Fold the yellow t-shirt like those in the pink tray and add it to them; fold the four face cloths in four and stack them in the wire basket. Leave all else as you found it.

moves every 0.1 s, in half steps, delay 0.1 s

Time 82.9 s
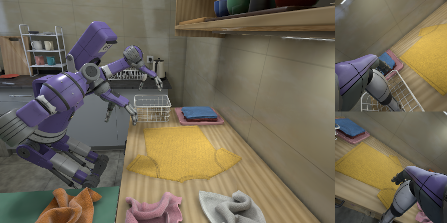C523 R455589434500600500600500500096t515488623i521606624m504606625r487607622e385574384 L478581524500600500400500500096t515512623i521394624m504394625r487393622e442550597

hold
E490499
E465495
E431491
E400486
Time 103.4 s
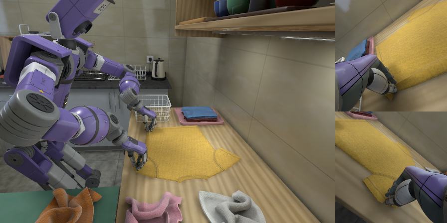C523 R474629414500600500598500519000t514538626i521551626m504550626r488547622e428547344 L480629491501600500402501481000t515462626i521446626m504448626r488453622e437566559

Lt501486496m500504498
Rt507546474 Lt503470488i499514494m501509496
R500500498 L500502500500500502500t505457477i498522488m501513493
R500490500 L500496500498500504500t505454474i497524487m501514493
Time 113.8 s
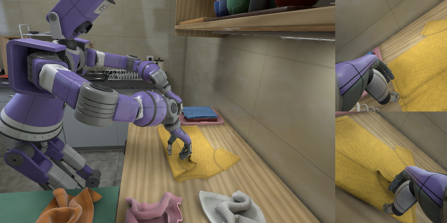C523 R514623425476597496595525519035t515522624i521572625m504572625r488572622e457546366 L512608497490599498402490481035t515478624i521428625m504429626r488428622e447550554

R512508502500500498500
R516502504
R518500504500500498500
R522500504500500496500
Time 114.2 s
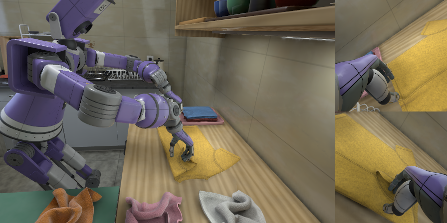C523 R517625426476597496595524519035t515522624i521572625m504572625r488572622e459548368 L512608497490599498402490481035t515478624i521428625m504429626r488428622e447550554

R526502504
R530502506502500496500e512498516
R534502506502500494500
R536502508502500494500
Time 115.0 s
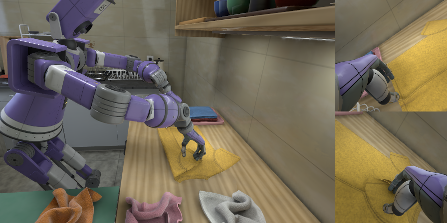C523 R531626429483599497597517519035t515522624i521572625m504572625r488572622e464549376 L512608497490599498402490481035t515478624i521428625m504429626r488428622e447550554

R536502506502500492500
R534502506500500494500
R534502506500500494500
R534500506502500492500
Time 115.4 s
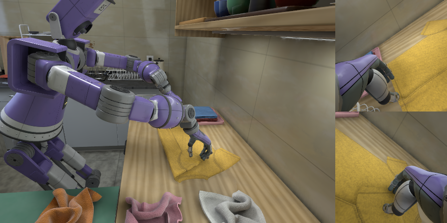C523 R538626430487599498597513519035t515522624i521572625m504572625r488572622e465551379 L512608497490599498402490481035t515478624i521428625m504429626r488428622e447550554

R534496502502500490500
R532488502502500490500e508494512
R530480500502500492500
R524474500502500492500
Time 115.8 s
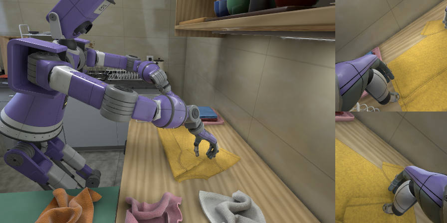C523 R545624431494600499598506519035t515522624i521572625m504572625r488572622e467551383 L512608497490599498402490481035t515478624i521428625m504429626r488428622e447550554

R516470498500500492500
R510468496500500494500
R508470496
R504476496502502498500
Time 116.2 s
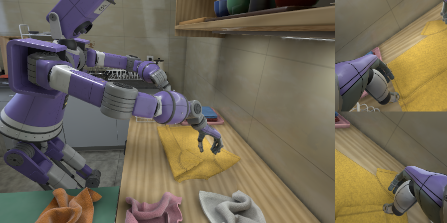C523 R549618430498600500598502519035t515522624i521572625m504572625r488572622e467549383 L512608497490599498402490481035t515478624i521428625m504429626r488428622e447550555

R502480496
R500484496500500498500
R500488498
R500494500
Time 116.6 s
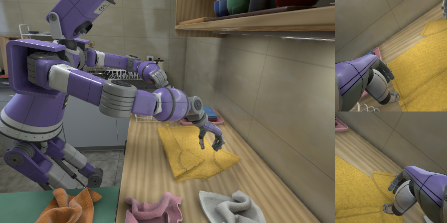C523 R549614429500600500598500519035t515522624i521572625m504572625r488572622e467547381 L512608497490599498402490481035t515478624i521428625m504429626r488428622e447550555

hold
hold
hold
B504500500
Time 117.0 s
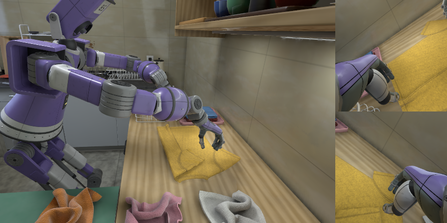C523 R549614429500600500598500519035t515522624i521572625m504572625r488572622e467547381 L512608497490599498402490481035t515478624i521428625m504429626r488428622e447550555

B516500500
R504502500 B533500500
R508506500500500500500 B546500500
B551500500
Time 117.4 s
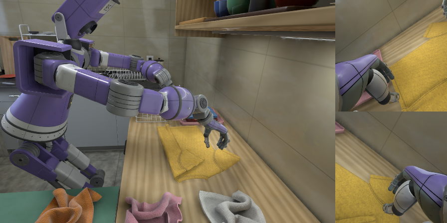C523 R557613431500600500598500519035t515522624i521572625m504572625r488572622e473547382 L520607498490600498402490481035t515478624i521428625m504429626r488428622e454550555

B547500500
B535500500
B518500500
hold
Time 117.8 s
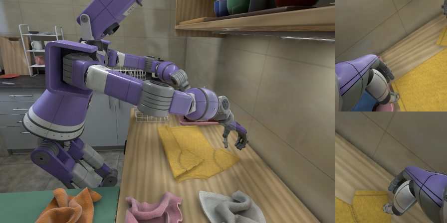C523 R577614433500600500598500519035t515522624i521572625m504572625r488572622e492547384 L539608501489599498402489481035t515478624i521428625m504429626r488428622e473550558

hold
hold
hold
hold
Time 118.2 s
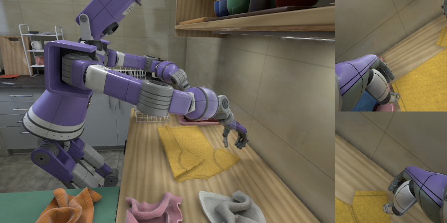C523 R576614433500600500598500519035t515522624i521572625m504572625r488572622e493547384 L538608501490599498402490481035t515478624i521428625m504429626r488428622e474550558

hold
hold
R502502500 L504504502
R506506502 L510510502500500498500
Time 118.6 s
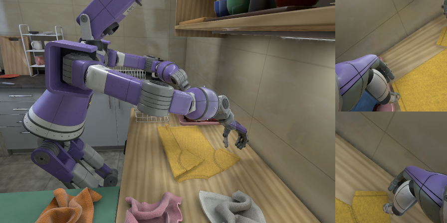C523 R576614433500600500598500519035t515522624i521572625m504572625r488572622e493547384 L539608501490599498402490481035t515478624i521428625m504429626r488428622e474550558

R510512504 L514514502500500496500
R512514504 L516518504502500496500
R514518504 L518524506502500496500
R514518504 L520528506500500494500
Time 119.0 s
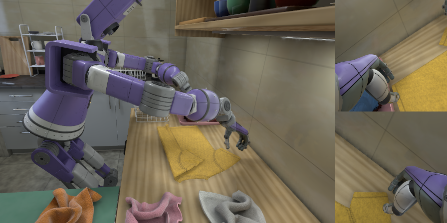C523 R578616434500600500598500519035t515522624i521572625m504572625r488572622e494548387 L542611502492600499402492481035t515478624i521428625m504429626r488428622e474551557

R512522506 L518530506500500494500
R510522504 L516530506502500494500
R506524502 L512532504502500492500
R504524500 L510534502502500492500
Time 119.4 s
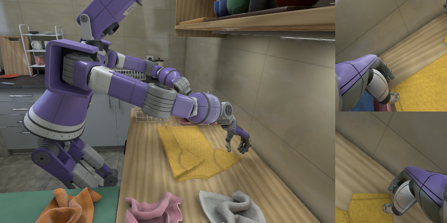C523 R580621435500600500598500519035t515522624i521572625m504572625r488572622e496551391 L546617503496600500402496481035t515478624i521428625m504429626r488428622e474555556

R502526500 L506536500
R500526500 L502536500500500498500e500514494
R500524500 L500534500e498512496
R500522498 L498530500500500498500e498512496
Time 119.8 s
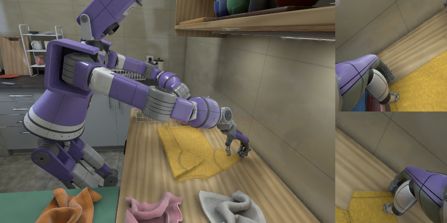C523 R581626435500600500598500519035t515522624i521572625m504572625r488572622e496554393 L547625503499600500402499481035t515478624i521428625m504429626r488428622e474559554

R500514500 L500522500
R500512500 L500516500
L500508500
hold
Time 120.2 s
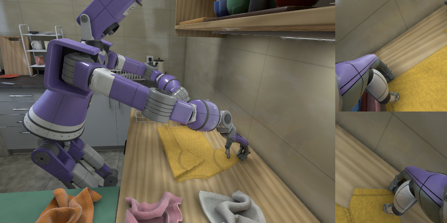C523 R581629435500600500598500519035t515522624i521572625m504571625r488572622e496556394 L547629503500600500402500481035t515478624i521428625m504429626r488428622e474561554

hold
hold
R498502500t500505500i500496500m500496500r500495500 L498502500t500496500i500504500m500506499r500505500
R494504500 L496502500
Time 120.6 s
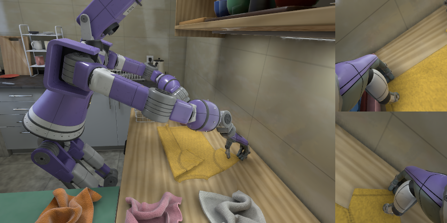C523 R581629435500600500598500519034t515522624i521572625m504571625r488572622e496556394 L547629503500600500402500481034t515478624i521429625m504429626r488428622e474561554

R494504498i500496500m500496500r500495500 L494502500t500496500i500504500m500505500r500505500
R494504498t500504500i500496500m500496500r500495500 L494502500t500496500i500504500m500504500r500505500
R494504498t500504500i500496500m500496500r500495500 L494502498t500496500i500504500m500504500r500505500
R494502498t500504500i500496500m500496500r500495500 L494502498t500497500i500504500m500505500r500505500
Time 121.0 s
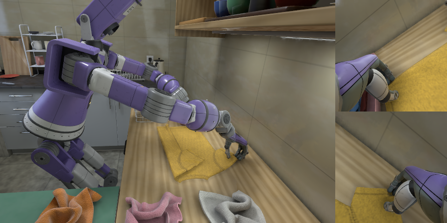C523 R580629435500600500598500519024t515527624i521566625m504566625r488565622e495556393 L545629503500600500402500481023t515473624i521434625m504436625r488435622e473561554

R494502498t500504500i500496500m500496500r500495500 L494502500t500496500i500504500m500505500r500505500
R492504498t500504500i500496500m500496500r500495500 L494502500t500497500i500504500m500505500r500505500
R492504498t500504500i500496500m500496500r500495500 L494502498t500497500i500504500m500505500r500505500
R494504498t500504500i500496500m500496500r500495500 L494502498t500497500i500504500m500505500r500505500
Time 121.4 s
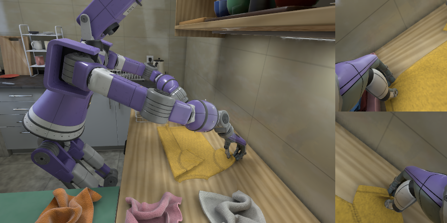C523 R578629434500600500598500519013t515533624i521561625m504561625r488558622e495555391 L544629503500600500402500481013t515468624i521439625m504442625r488441622e473561555

R494504498t500503500i500496500m500496500r500495500 L494502500t500497500i500504500m500505500r500505500
R494502498t500504500i500495500m500496500r500495500 L494502500t500497501i500505500m500505500r500505500
Rt500504500i500495500m500496500r500495500 Lt500497501i500505500m500505500r500505500
R498504498t500504500i500495500m500496500r500495500 Lt500496501i500506500m500506500r500505500
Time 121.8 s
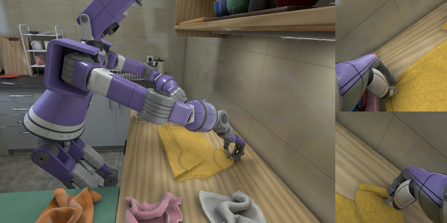C523 R577629434500600500598500519004t515537624i521556625m504556625r488552622e494555390 L543629503500600500402500481004t515464624i521443626m504447626r488448622e472562555

Rt500504500i500495500m500496500r500496500 Lt500495500i500506499m500506499r500505500
Rt500505500i500494499m500495500 Lt500493500i500508499
Rt500506500i500493499m500495500 Lt500493499i500508498
Rm500495500 Lt500494498i499503499
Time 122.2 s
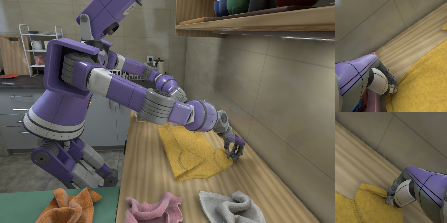C523 R577629434500600500598500519000t515538625i521553626m504552626r488548622e494555390 L543629502500600500402500481000t515463626i522447626m503450627r488453622e472561555

Rt500508497m500498498 Lt501486495i499507497m501506497
Rt501517494i499489496m500495497 Lt501479492i498511496m501508496
Rt502524490i498485494m501493496 Lt502474490i498514494m501509495
Rt502525490i498485494
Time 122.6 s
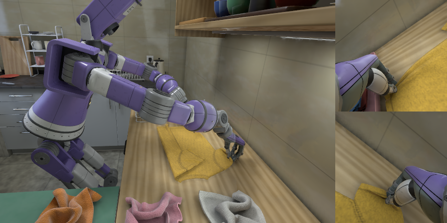C523 R577629434500600500598500519000t515539625i521552626m504550625r488547622e494555390 L543629502500600500402500481000t515461625i521448626m502451626r488453622e472561555

hold
Lm503508496
R500504500
R498498500 L500500500
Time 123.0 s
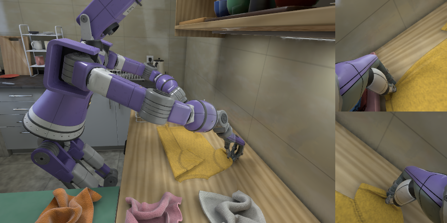C523 R577629434500600500598500519000t515539625i521552626m505550626r488547622e494555390 L543629502500600500402500481000t514460625i519447626m503451626r488453622e472561555

R498488500500500498500 L500496500
R498478498500500494500e496484484 L500494500500500498500
R496470498502500494500e496480480 L498490500500500496500
R490464498502500494500 L496488500502500494500
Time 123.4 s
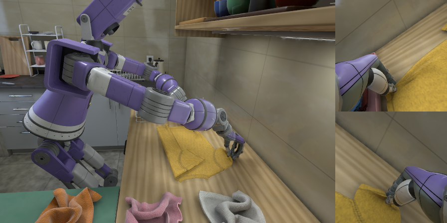C523 R577626434503600500598497519000t515539625i521552626m505550626r488547622e494554388 L543628502501600500402501481000t515460625i519446626m504451627r488453622e472561556

R486462498502500492500 L496486498
R480456496502500490500 L494484498500500494500
R472456494502500490500 L490484498500500494500
R464454492502500490500 L486486498502500494500
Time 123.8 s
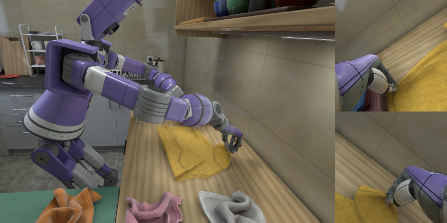C523 R573617433509600502598491519000t515539625i521552626m505550626r488547622e491550381 L542625502505600501402505481000t515460625i519446626m504451627r488453622e471561557

R458456490502500488500 L486484496502500492500
R452460490502500488500 L484486496502500492500
R446464490502500488500 L482488496502500494500
R440472488504500490500e460490454 L480490498502500494500
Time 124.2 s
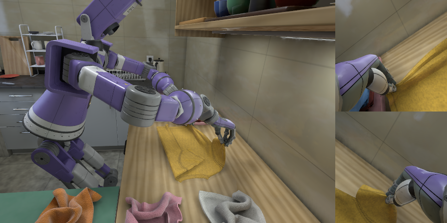C523 R564608431518598503597482519000t515539625i521552626m505550626r488547622e484548371 L539622502511599502402511481000t515460625i519446626m504451627r488453622e470560559

R438478488504500490500e458492456 L478492496500500494500
R436484488502500488500e456496458 L478494496502500492500
R434492488502500488500 L478496496502500492500
R436498488502498488500 L478498496502500494500e496502506
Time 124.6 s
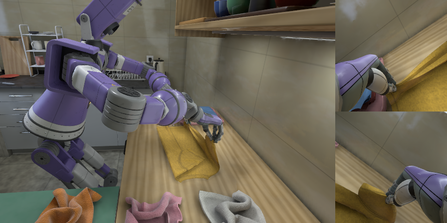C523 R551603429527596505594472518000t515539625i521552626m505550626r488547622e475547361 L534620501516599503403516482000t515460625i519446626m504451627r488453622e468561561

R438504488502498490500 L478502496500500494500e496502504
R438510488502500490500 L480504496502498492500
R438516486502500488500 L480504496502500492500
R444524488502500488500 L480508494502500494500
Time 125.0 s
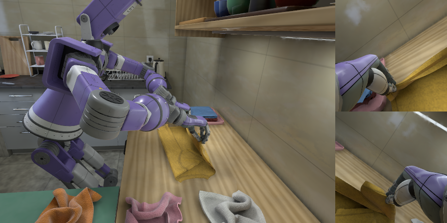C523 R538604426535593507592464518000t515539625i521552626m505550626r488547622e465548354 L530620500521598504404522481000t515460625i519446626m504451627r488453622e467562562

R446530490504500488500 L482508496502500494500
R454534490504500488500 L484510496500500494500
R458538490502500488500 L486512498500500494500
R464542492502500488500 L488514498502500492500
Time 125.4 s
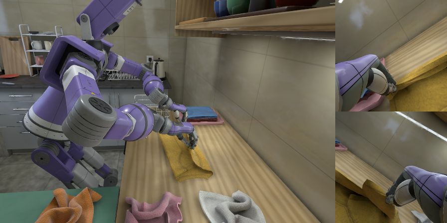C523 R527610424544590509588455517000t515540625i521552626m505550626r488547622e458550351 L526622499526597505405526481000t515460625i519446626m504451627r488453622e466564562

R470544494502500488500 L490514498502500492500
R480540496502500490500 L492514498502500494500
R484536498502500492500e504516506 L494512500502500494500
R492530500502500492500 L496510500
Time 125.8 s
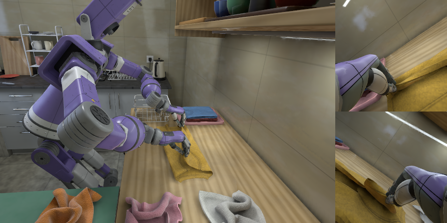C523 R522619423551586510584448516000t515540625i521552626m505550626r488547622e455555350 L525625499531595506407531482000t515460625i519446626m504451627r488453622e464568562

R496528500500500492500 L498510498500500496500
R498524498500500494500 L500508498
R498518500 L500506500500500498500
R498512500500500498500
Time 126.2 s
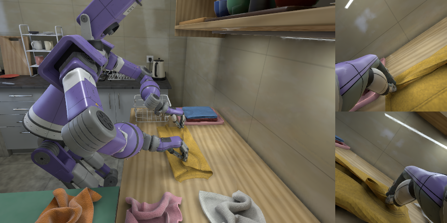C523 R521624423555583511581444516000t515540625i521552626m505550626r488547622e456558352 L524626499533594506408534482000t515460625i519446626m504451627r488453622e464569561

hold
hold
hold
hold
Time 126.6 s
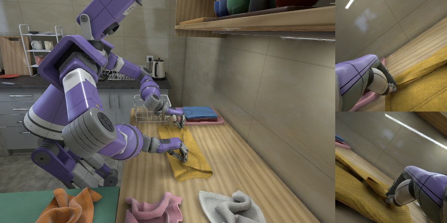C523 R521625423556582511581443516000t515540625i521552626m505550626r488547622e457559352 L524626499533594506408534482000t515460625i519446626m504451627r488453622e463570561

R502498500500500506500t502522491i499488495m500495497r500501500 L500500500500500502500t502480492i501513495m500507496r500498500
R502498500498500512500t501508496i500500499m499505499r499509501 L500500500500500506500t501493496i501502498m500496498r499489501
R502496500496500518500t500490499i500514500m499513500r499518500 L500498500498500510500t500511499i501488499m500483500r499479500e508486502
R502494500496500524500t500482499i500518499m500517500r500520500 L500496500496500514500t500518500i499487499m501481499r500479500
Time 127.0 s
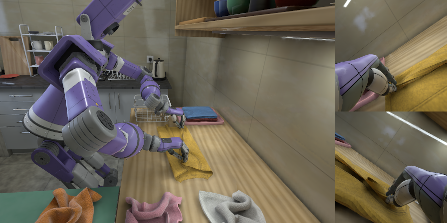C523 R521625423551586510584449516000t515540624i521554626m504553625r487553622e457558352 L524627499530595506407531482000t515459624i521446626m504447626r487447622e464569561

R502494500494500526500t500480500i500518499m500515500 L500496500496500516500t500520501i500483500
R502494500494500526500t500489500i500509499m500509500r501508500 L500496500498500516500t500511500i500490500m500492499r501493500
R502494500494500526500t500497500 L500496500498500516500t500503500i500495500
R502494500496500528500 L500496500496500516500
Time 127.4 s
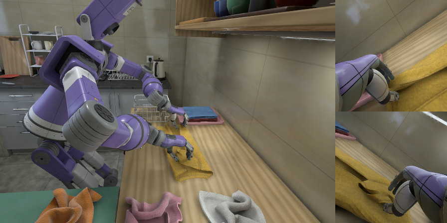C523 R520624423532595506593468518035t515522624i521572625m504571625r488571622e458553351 L524626499518598504404519481035t515478624i521428625m504429625r488428622e465566562

R502494500496500528500 L500496500496500516500
R502496500494500526500 L500496500496500516500
R500496502496500522500 L500498500498500514500
R500498500498500516500 L500498500498500510500
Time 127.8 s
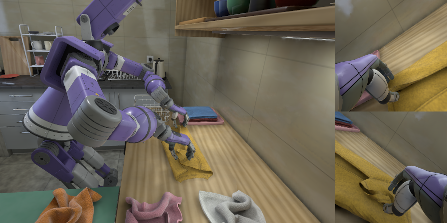C523 R520623423515599503597485519034t515522624i521572625m504571625r488571622e460551352 L523625499508600501402508481035t515478625i521428625m504428625r488428622e466564562

R498498500498500510500 L496500498498500506500
R494500502498500508500 L492500498498500506500
R492500502498500508500 L488500498500500508500
R490500502498500512500 L486500498500500510500
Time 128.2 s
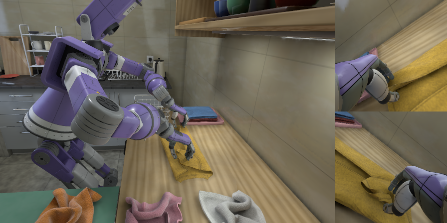C523 R519623423507600502598493519034t515522624i521572625m504571625r488571622e462550352 L522625498502600500402502481035t515478625i521428625m504428625r488428622e466563562

R486500502496500514500e510490504 L484500496498500510500e502490502
R484500500496500516500e512488506 L480500496496500512500
R484502500496500516500 L474500496498500512500
R482502500498500516500 L468502494498500510500
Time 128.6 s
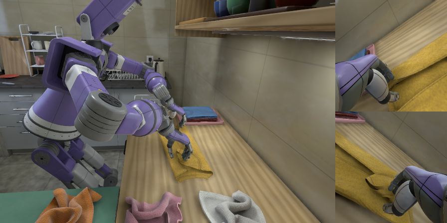C523 R516623423497600499598503519034t515522624i521572625m504571625r488572622e464548353 L518625498494600499402494481035t515478625i521428625m504428625r488428622e467562562

R470500498498500514500 L464500492
R458500494498500510500 L464498494500500504500
R454502490498500508500 L470486494
R456498488498500508500 L478472492
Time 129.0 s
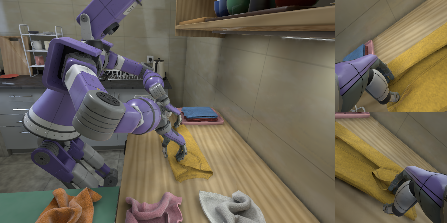C523 R508623422488599498597512519034t515522624i521572625m504571625r488572622e463547353 L510625496490600498402490481035t515478625i521428625m504428625r488428622e466563563

R466482490498500508500 L488462494e506480504
R480464494498500506500 L494460496e508478504
R492458496498500506500 L496466498e506482504
R496464498 L498470500e504486502
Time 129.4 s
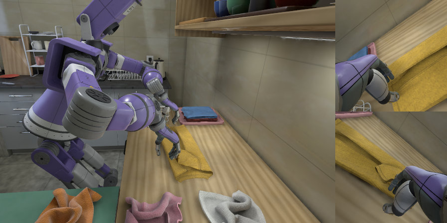C523 R502618420483598496597517519034t515522624i521572625m504571625r488572622e459545350 L508617495490600498402490481035t515478625i521428625m504428625r488428622e467559564

R498470498500500504500 L500474500e504486502
R500478498 L500482500
L498492500
hold
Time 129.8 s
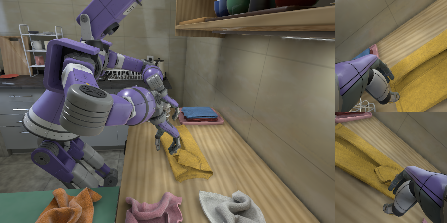C523 R501612420481598496596520519034t515522624i521572625m504571625r488572622e458543349 L507612495490600498402490481035t515478625i521428625m504428625r488428622e467557564

R500500500 L500500500
hold
hold
hold
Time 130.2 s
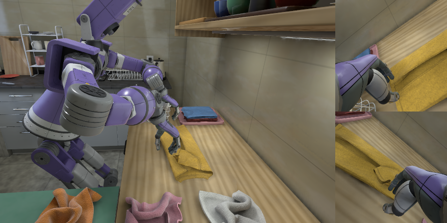C523 R501612420481598496596520519034t515522624i521572625m504571625r488572622e458543349 L507612495490599498402490481035t515478625i521428625m504428625r488428622e467557564

L500500498
hold
hold
hold
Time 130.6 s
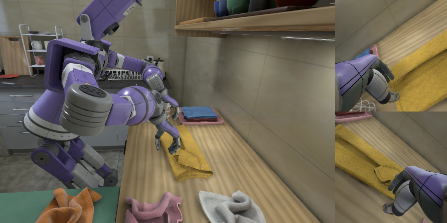C523 R502612420481598496596520519034t515522624i521572625m504571625r488572622e458543349 L507612495490599498402490481035t515478625i521428625m504428625r488428622e468557564

R504500498500496500500t500495500i500505500m500506500r500506499 L500494502500504498500t500505500i500495500m500495500r500495499
R508498496500492498500 L500486504500508498500t500511500i500489500m500489500r500489499
R512498494502490498500m500504500 L500480506500510498500r500490500
R514498492502486498500r500501500 L500478508500512498500t500507500m500494500
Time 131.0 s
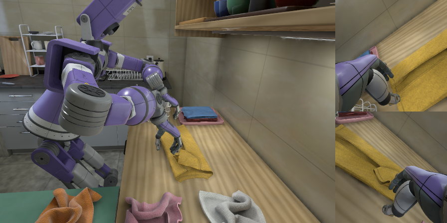C523 R503612420482598496596519523043t515518624i521576625m504576625r488577621e457543349 L507610495491600499402491485049t515485625i521421625m504421625r488420621e467556565

R516498490502482498500 L500474510498516498500
R520498488502480496500 L500470514498518498500
R522498488502478496500 L498466516500522496500
R524496486502476496500 L498462518500524496500
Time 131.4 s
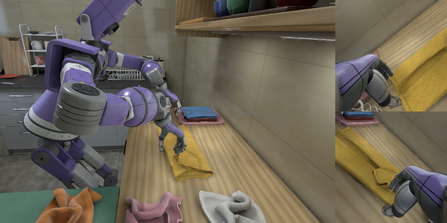C523 R507612417485599495591516538044t515517624i521577625m504577625r488577621e454541347 L507603498493600499400493499057t515489625i521418625m504417625r488417622e463551571

R524498486504472496500 L498462520500526496500
R526498484504470496500 L500460522500528496500
R526498484504470494500 L500464524500528496500e462468536
R526498486504468494500 L500466526498528494500
